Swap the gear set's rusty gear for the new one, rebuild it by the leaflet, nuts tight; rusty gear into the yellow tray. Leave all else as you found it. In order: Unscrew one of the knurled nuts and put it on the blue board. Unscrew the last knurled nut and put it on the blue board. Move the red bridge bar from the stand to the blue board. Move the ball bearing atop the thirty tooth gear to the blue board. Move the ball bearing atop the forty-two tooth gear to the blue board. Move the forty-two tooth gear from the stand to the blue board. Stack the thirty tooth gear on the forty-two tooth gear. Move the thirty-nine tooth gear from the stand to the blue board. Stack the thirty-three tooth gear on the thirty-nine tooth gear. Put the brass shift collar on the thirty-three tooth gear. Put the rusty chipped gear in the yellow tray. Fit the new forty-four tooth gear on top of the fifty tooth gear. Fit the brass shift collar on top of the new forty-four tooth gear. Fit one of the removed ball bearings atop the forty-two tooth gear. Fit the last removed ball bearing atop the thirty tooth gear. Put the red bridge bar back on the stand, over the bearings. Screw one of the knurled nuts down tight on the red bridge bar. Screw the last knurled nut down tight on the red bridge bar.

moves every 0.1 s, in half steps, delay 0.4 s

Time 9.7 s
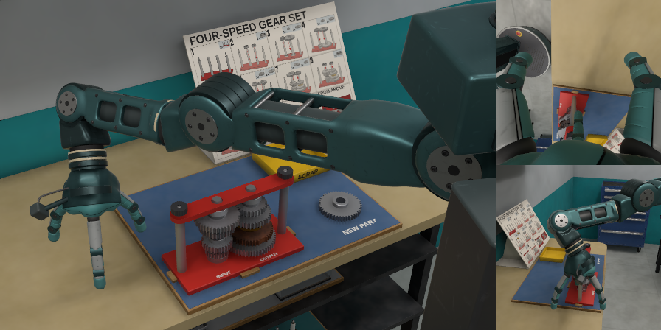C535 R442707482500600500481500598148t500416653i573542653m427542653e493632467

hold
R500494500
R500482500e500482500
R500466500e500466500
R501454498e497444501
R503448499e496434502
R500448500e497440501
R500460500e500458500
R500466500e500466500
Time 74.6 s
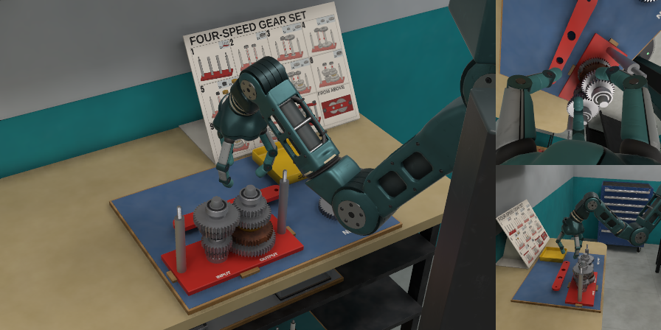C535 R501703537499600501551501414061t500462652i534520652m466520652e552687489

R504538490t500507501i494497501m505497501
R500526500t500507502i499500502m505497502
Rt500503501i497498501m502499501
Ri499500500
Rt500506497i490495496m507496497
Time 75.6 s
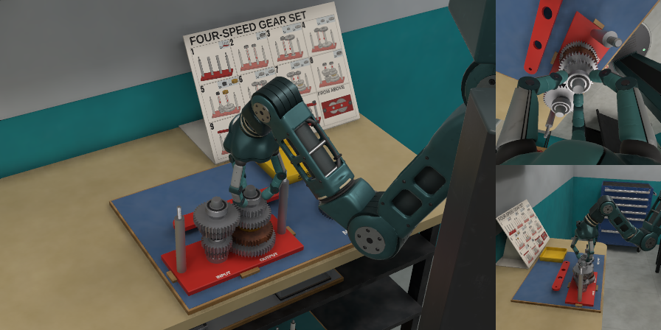C535 R506709524500600500552500414038t500473653i524514652m477514652e559692481

R503446503500502500500
R509436511500506500500
R520444526500514500500
R533462544500526500500
R541478556500534500500
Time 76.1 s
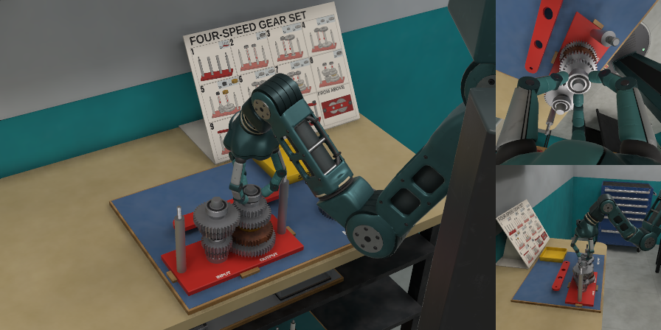C535 R506705524500600500552500414036t500474652i523513652m478513652e555691483

R545488560499538499500
R545500560499538499500
R545512557501536499500
R539534549501532499500
R530564541501526499500
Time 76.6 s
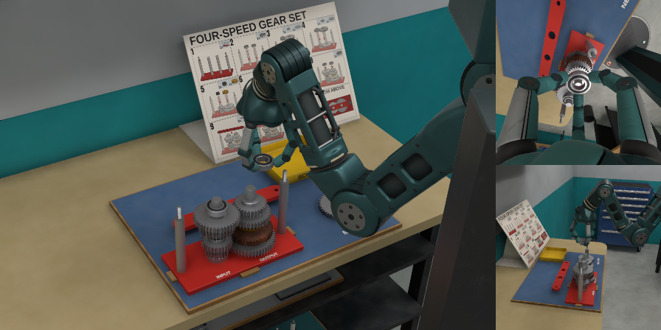C535 R515694536500600500529500404036t500474652i523514652m478513652e553686491

R527586535501522499500
R527596535501520501500
R527600535501522501500
R527602535503522500500
R521600527503518500500
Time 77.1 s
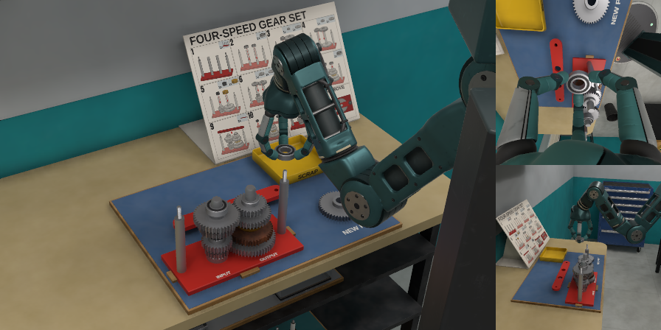C535 R524704547500600500503500400036t500474652i523514652m478513652e560689493

R512596516501510501500
R505578507
R500552500
R499528499t500508497i489494496m510495496
Rt500499500i499500500m501500500
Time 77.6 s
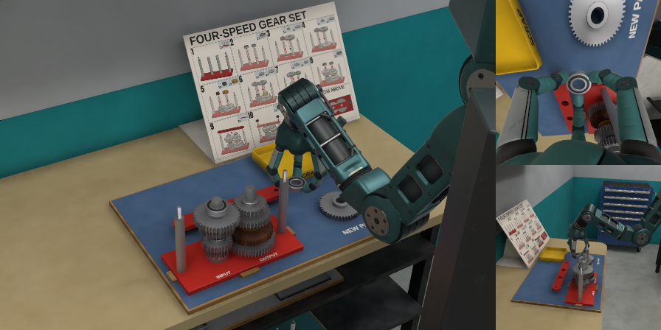C535 R530731556500600500485500401036t500474652i523514652m478513652e567693489

Ri501500500m499500500
Rt500499500i501501500m499501500
Rt500499500i502501500m499501500
Rt500498500i502501500m498501500
Rt500492500i507504500m494504500
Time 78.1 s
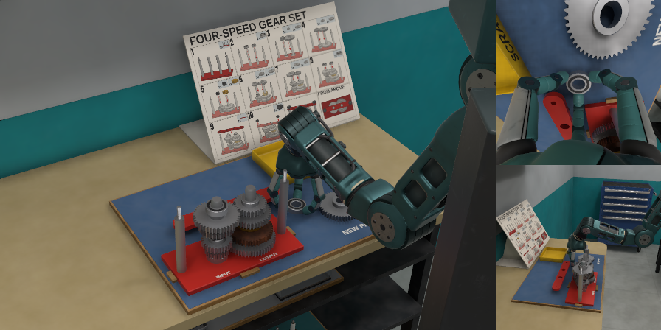C535 R530741557500600500484500401038t500472652i524514652m477514652e568693488

Ri508505500
Rt500495500i506503500m495503500
Ri504502500
R499488499
R497466494500498500500
R488440486500496500500i499500500
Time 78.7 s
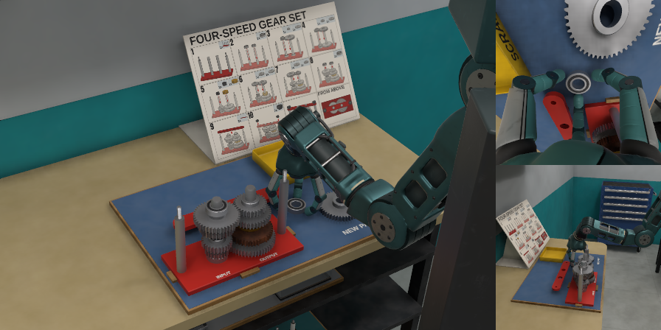C535 R530741556500600500485500401054t500464653i531518652m470517652e568693488

R476418476500492500500
R467406468499490499500i498499500
R466404463499490499500
R466404463499490499500
R464404462499490499500
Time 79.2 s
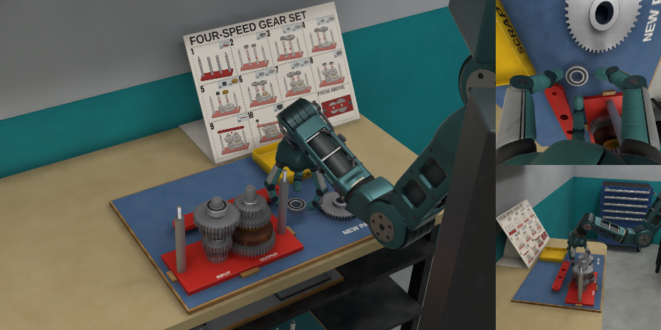C535 R529731554500600501487501401057t500464653i533519652m469518652e566693488

R464414465499490499500
R466430466499490499500
R458454457497488500500
R446480443499484501500
R436500431500480500500
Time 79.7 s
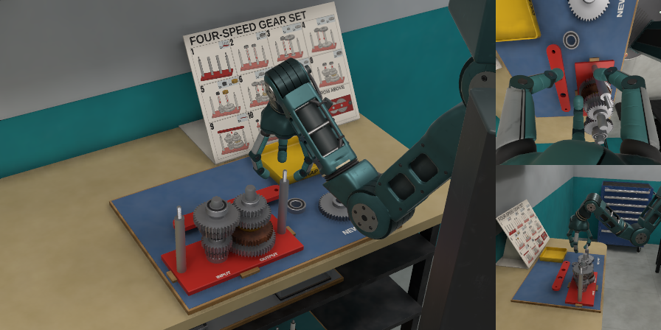C535 R519705545500600501496501400056t500464653i531518652m469518652e556688491

R428510424500478500500
R427512423500478500500
R428512427500478500500
R443522440499482501500
R464540462499490501500t500501500
